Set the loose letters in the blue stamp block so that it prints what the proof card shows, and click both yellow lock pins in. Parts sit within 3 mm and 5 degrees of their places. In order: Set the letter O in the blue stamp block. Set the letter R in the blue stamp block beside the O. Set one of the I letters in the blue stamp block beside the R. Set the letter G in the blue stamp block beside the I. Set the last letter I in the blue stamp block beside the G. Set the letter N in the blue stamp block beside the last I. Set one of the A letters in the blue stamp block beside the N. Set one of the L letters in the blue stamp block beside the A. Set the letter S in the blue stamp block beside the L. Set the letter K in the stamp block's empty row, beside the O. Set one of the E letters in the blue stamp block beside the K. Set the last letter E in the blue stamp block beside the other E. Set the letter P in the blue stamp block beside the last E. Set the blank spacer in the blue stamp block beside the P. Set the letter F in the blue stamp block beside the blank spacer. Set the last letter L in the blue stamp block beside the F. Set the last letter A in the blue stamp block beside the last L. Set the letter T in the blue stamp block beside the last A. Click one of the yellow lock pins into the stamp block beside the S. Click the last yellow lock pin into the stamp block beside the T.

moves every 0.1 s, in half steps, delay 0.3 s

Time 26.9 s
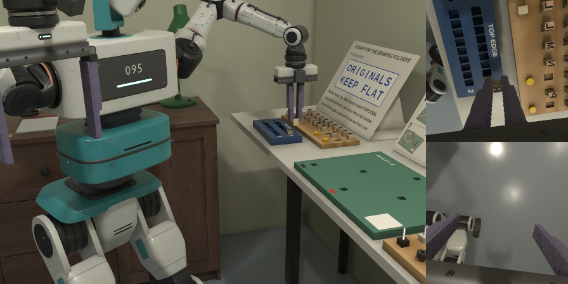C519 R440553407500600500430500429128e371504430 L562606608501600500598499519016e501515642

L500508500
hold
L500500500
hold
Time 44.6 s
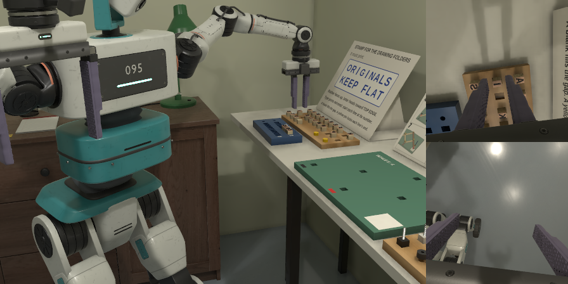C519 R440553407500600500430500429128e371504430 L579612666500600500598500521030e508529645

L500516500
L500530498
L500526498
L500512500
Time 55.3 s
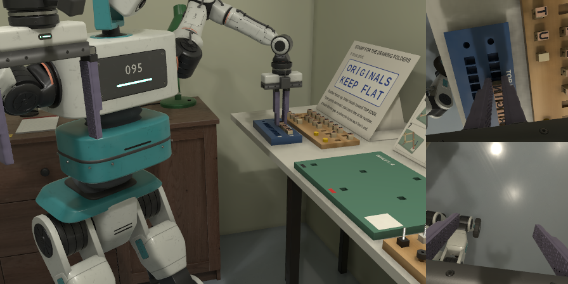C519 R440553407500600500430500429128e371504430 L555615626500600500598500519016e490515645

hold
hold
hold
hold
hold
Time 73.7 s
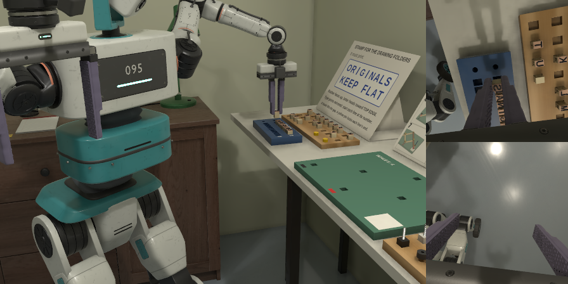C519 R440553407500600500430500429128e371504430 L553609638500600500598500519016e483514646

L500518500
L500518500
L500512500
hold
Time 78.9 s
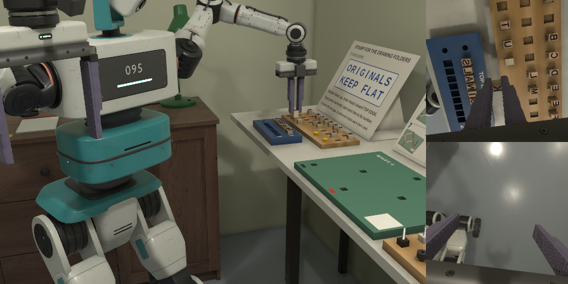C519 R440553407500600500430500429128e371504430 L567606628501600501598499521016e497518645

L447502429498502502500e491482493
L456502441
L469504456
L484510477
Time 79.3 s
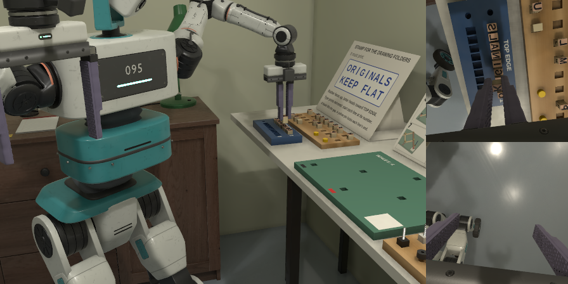C519 R440553407500600500430500429128e371504430 L555606612501600500598499520016e492515645

L493516492
hold
L502504500
hold
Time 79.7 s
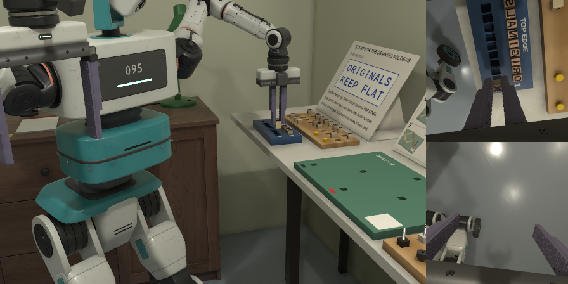C519 R440553407500600500430500429128e371504430 L549608604500600500598500519016e491512643

L500500500
L500502500
L500510500
L500520500
L500522500
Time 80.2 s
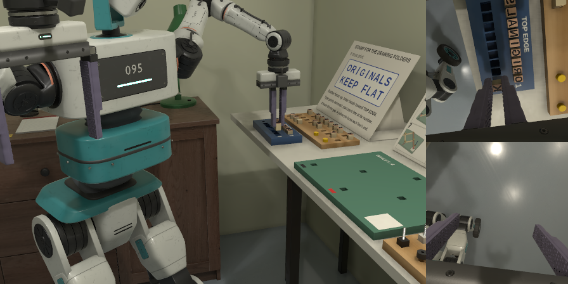C519 R440553407500600500430500429128e371504430 L549609604500600500598500519016e492513644

L500520500
L500520500
L500518500
L500510500
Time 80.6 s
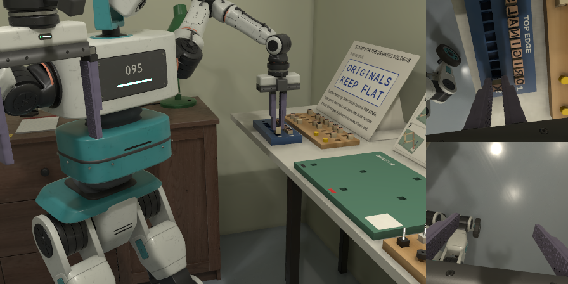C519 R440553407500600500430500429128e371504430 L549612604500600500598500519016e494513644

hold
hold
L500502500502500500514
hold
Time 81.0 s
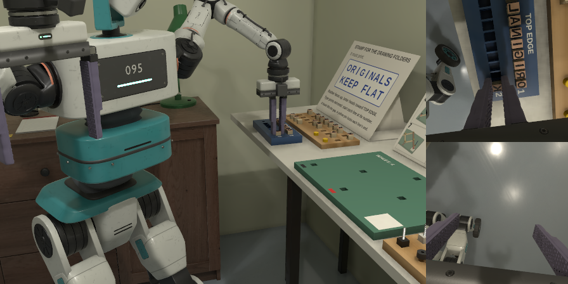C519 R440553407500600500430500429128e371504430 L549616604500600500598500519016e495514643

hold
hold
hold
hold
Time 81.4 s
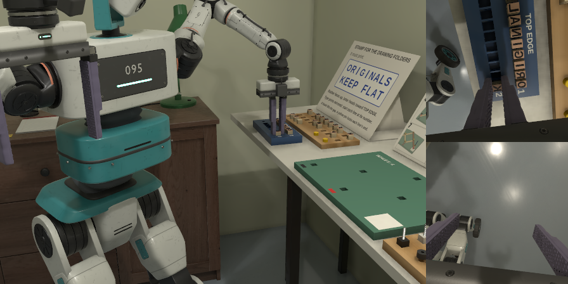C519 R440553407500600500430500429128e371504430 L549616604500600501598499519016e496514643

L504488502
L510470503
L533464510
L561472518
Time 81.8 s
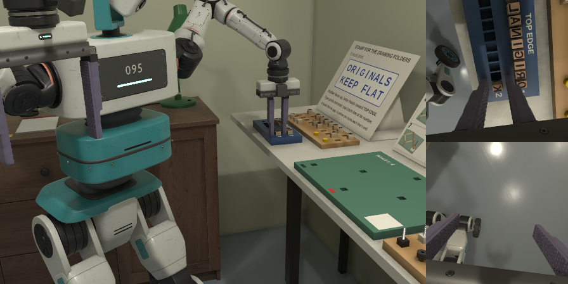C519 R440553407500600500430500429128e371504430 L549616604500600501598500519030e496514643

L584484522
L592494526500498500500
L594500528
L596500528
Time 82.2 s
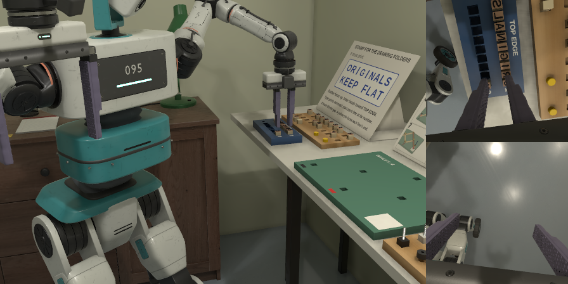C519 R440553407500600500430500429128e371504430 L557609606500600501598500519030e498515643

L598500528
L598500528500498498500
L588504526
L569510519502498498500
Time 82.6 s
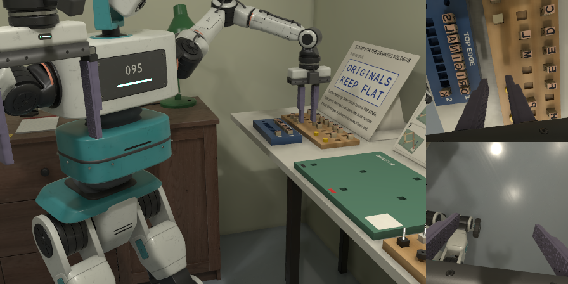C519 R440553407500600500430500429128e371504430 L577609612499600500598501520030e511522641

L547514515
L527514510
L512510505
L506504502
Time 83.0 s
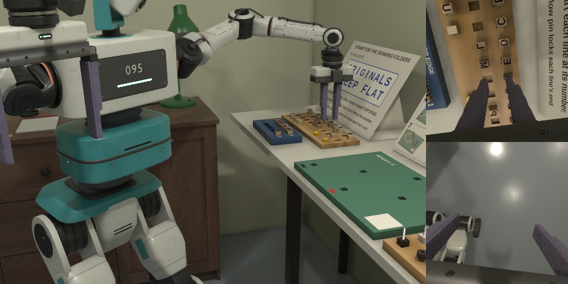C519 R440553407500600500430500429128e371504430 L596610618499600499598501521030e524532636

hold
hold
hold
L500516500
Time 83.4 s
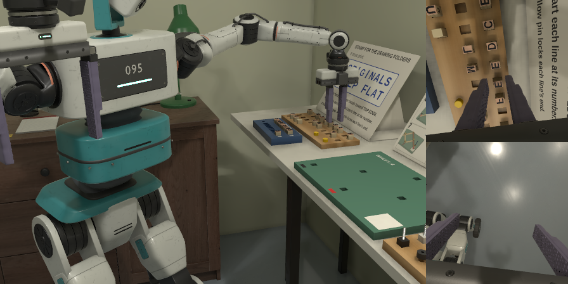C519 R440553407500600500430500429128e371504430 L600612619500600500598500521030e527535635

L500530498
L498526498
L500512500
L500504500
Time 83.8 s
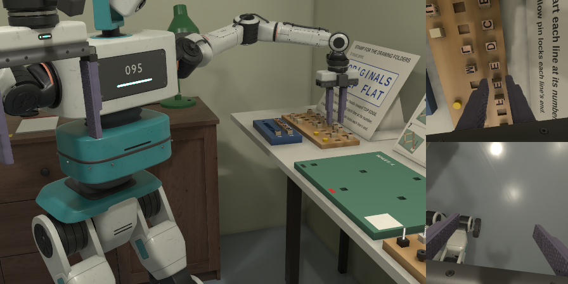C519 R440553407500600500430500429128e371504430 L600614619500600500598500521030e527535635

hold
hold
L500500500500500500470
hold
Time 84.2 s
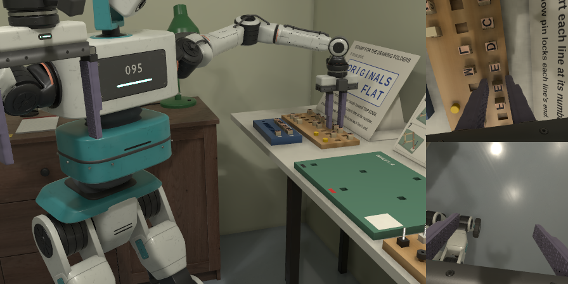C519 R440553407500600500430500429128e371504430 L600617619500600500598500521030e527536635

hold
hold
hold
hold
L500498500
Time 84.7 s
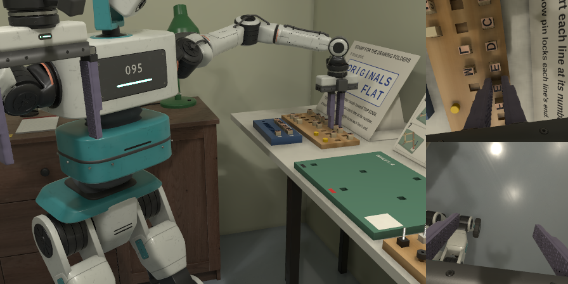C519 R440553407500600500430500429128e371504430 L600617619500600500598500521016e527536635

L500486500
L500474500
L492466499
L480460497
L453464491
L423474485500502500500
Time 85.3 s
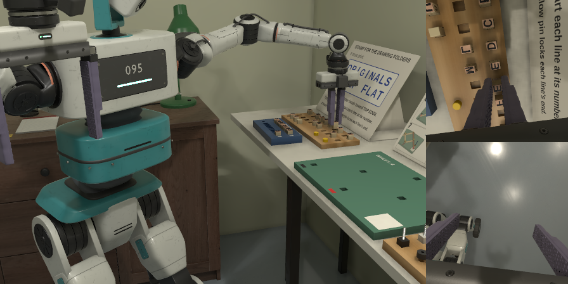C519 R440553407500600500430500429128e371504430 L599613619500600500598500521016e527536635

L404486480
L398496479
L400502479
L400502481
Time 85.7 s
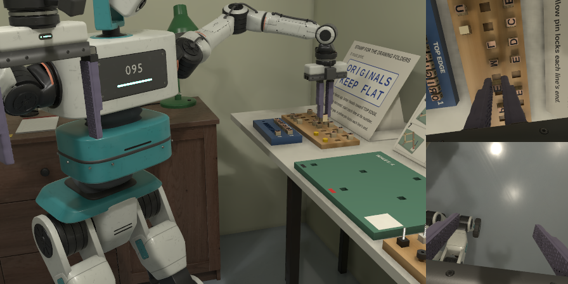C519 R440553407500600500430500429128e371504430 L584606615502600501598498520016e514524640

L398500481498502502500
L402500480
L419502483
L439504488
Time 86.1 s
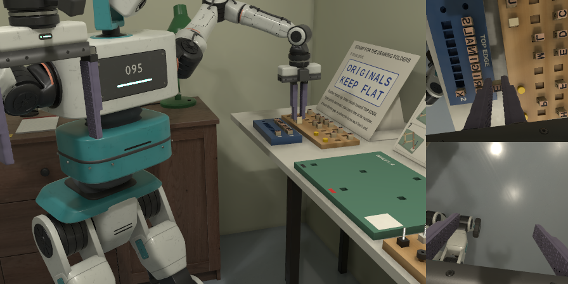C519 R440553407500600500430500429128e371504430 L562606611501600501598499520016e498515643

L467510492
L490516497500502502500
L500512500
hold
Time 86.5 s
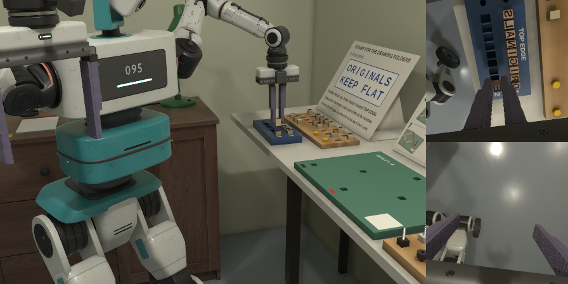C519 R440553407500600500430500429128e371504430 L549607608501600500598499520016e489512644

L500500500
hold
L500502500
L500512500
L500522500
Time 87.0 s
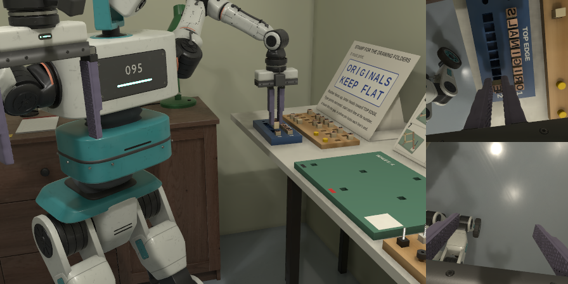C519 R440553407500600500430500429128e371504430 L548609608500600500598500519016e489512644

L502522500
L502520500
L500520502
L500518500
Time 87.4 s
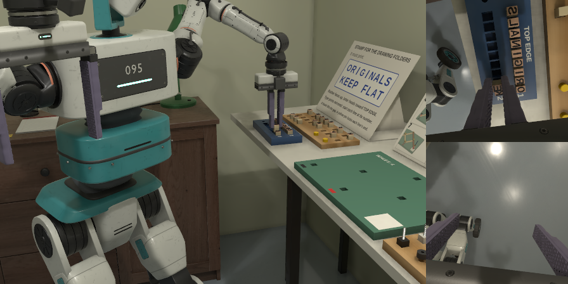C519 R440553407500600500430500429128e371504430 L549612608500600500598500519016e490513644

L500510500
hold
hold
L500502500498500500514
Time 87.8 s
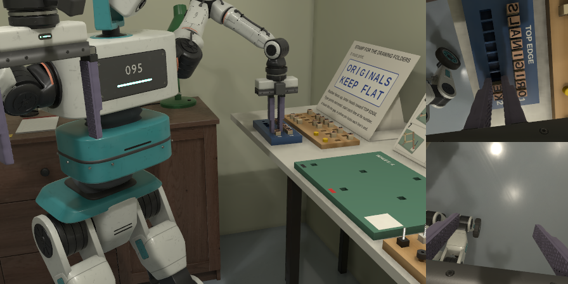C519 R440553407500600500430500429128e371504430 L549616608500600500598500519016e492514644

hold
hold
hold
hold
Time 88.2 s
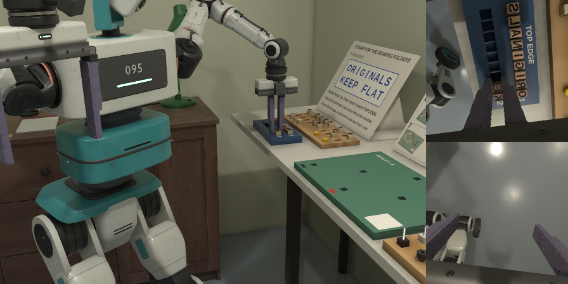C519 R440553407500600500430500429128e371504430 L549616608501600500598500519016e492514644

hold
L504488502
L510470503
L531464512
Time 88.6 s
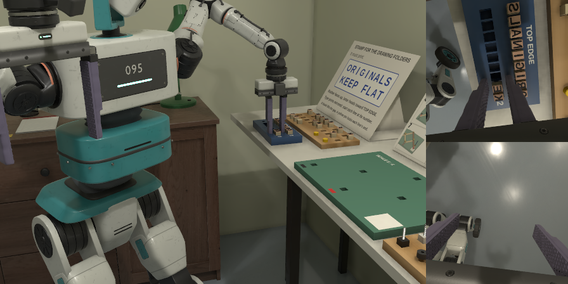C519 R440553407500600500430500429128e371504430 L549616608500600500598500519030e492514644

L562472522500498500500
L582484531
L590494534
L592500534502498500500
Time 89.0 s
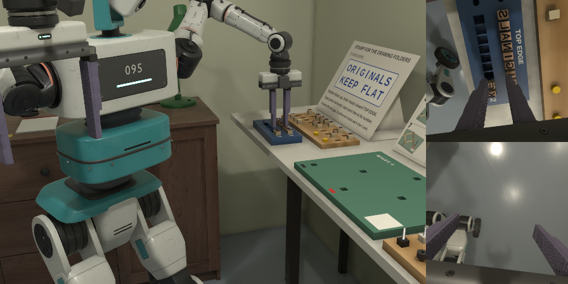C519 R440553407500600500430500429128e371504430 L554610610501600500598499519030e492514644

L594502534
L595500536
L595500536
L584504532502498498500
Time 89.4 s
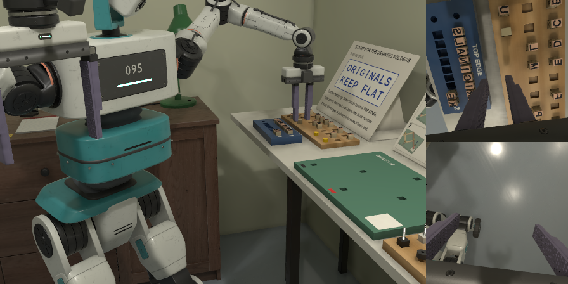C519 R440553407500600500430500429128e371504430 L576609618499600500598501520030e508521642

L568510526
L547514519
L527514512
L514510505
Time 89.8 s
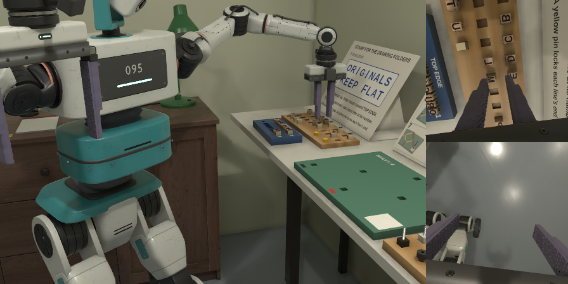C519 R440553407500600500430500429128e371504430 L592609625499600499598501521030e519529639

hold
hold
hold
L500500502
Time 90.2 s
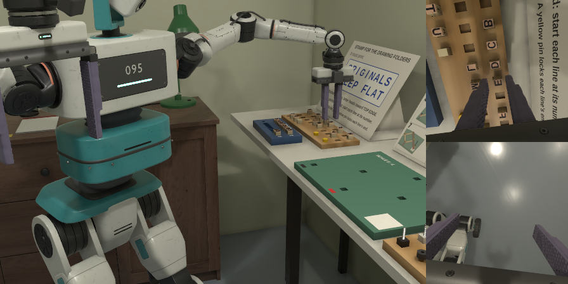C519 R440553407500600500430500429128e371504430 L598612627500600500598500521030e524534636

hold
L500508500
L500524500
L500528500
L500518502
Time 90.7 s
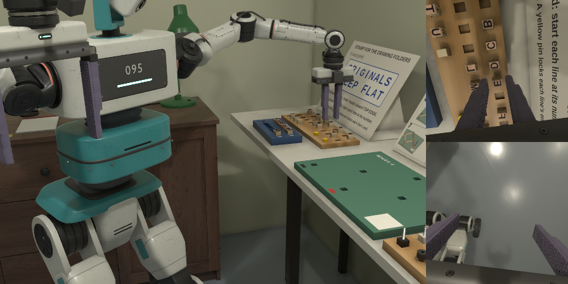C519 R440553407500600500430500429128e371504430 L598612627500600500598500521030e524533637

hold
L500502500
L500500498498500500470
hold
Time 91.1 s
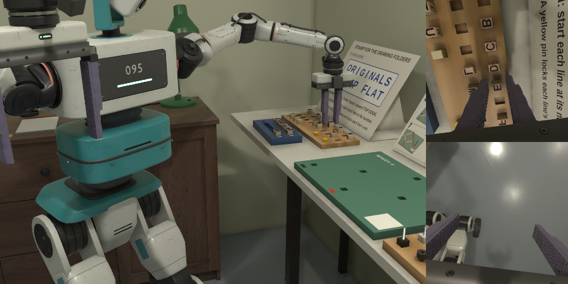C519 R440553407500600500430500429128e371504430 L598617627500600500598500521030e525534636

L500500500
hold
hold
hold
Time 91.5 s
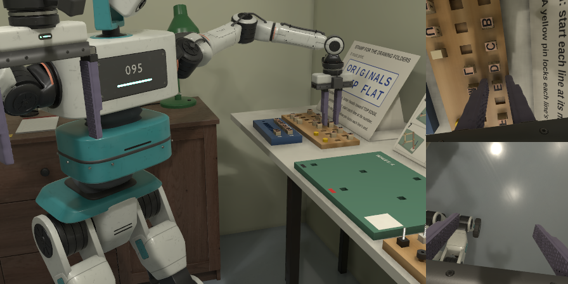C519 R440553407500600500430500429128e371504430 L598617627500600499598500521030e525534636

L500498500
L500488500
L498474500
L492464499
